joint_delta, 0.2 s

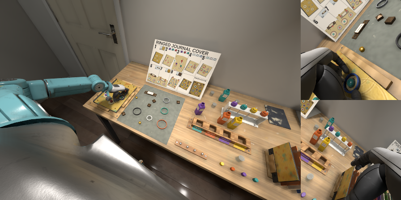R joints 18 53 -3 140 45 -97 39, 400 -304 229, 0 0 -100, 100 0 0, 96, tips 15 -12 123, 21 106 124, 4 106 125. L joints -4 73 -19 95 63 -27 8, 413 470 20, 0 0 -100, -99 14 0, 27, tips 16 -18 107, 16 -76 107, 7 -44 73. Torso joints 350. Base. Head 34 51. Camera 117 43 598, 52 35 -78, 56 -83 0

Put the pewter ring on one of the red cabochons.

L490517509514502499514500t500500500i500500500m500500500
